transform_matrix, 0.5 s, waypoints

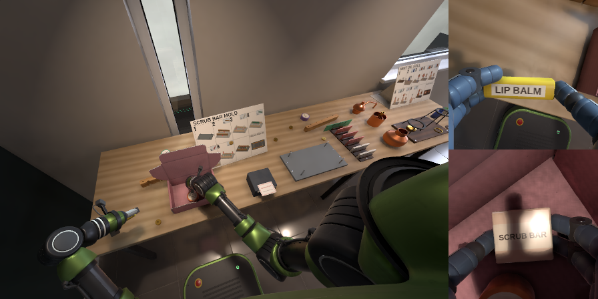R 531 -29 24, 32 -19 -93, -50 -86 0, 47, tips 0 -32 145, 12 32 146, -12 31 146. L 410 279 177, 44 2 -90, 21 -97 8, 54, tips 0 36 145, 12 -28 146, -12 -42 146. Base. Camera 104 -22 857, 59 -19 -79, -31 -95 0
right matrix: 0.802 -0.502 0.323 0.531 -0.465 -0.865 -0.189 -0.029 0.374 0.001 -0.927 0.024; gripper: 0.047; thumb: 0.000 -0.032 0.145; index: 0.012 0.032 0.146; middle: -0.012 0.031 0.146
left matrix: 0.875 0.212 0.435 0.410 0.226 -0.974 0.020 0.279 0.428 0.081 -0.900 0.177; gripper: 0.054; thumb: 0.000 0.036 0.145; index: 0.012 -0.028 0.146; middle: -0.012 -0.042 0.146
base: 0.000 0.000 0.000

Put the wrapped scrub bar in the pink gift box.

right matrix: 0.803 -0.502 0.321 0.531 -0.465 -0.865 -0.189 -0.030 0.373 0.002 -0.928 0.075; gripper: 0.061; thumb: 0.000 -0.039 0.145; index: 0.012 0.038 0.146; middle: -0.012 0.038 0.146
left matrix: 0.834 0.460 0.306 0.460 0.455 -0.886 0.093 0.179 0.313 0.062 -0.948 0.149; gripper: 0.038; thumb: 0.000 0.023 0.143; index: 0.012 -0.029 0.146; middle: -0.012 -0.020 0.143
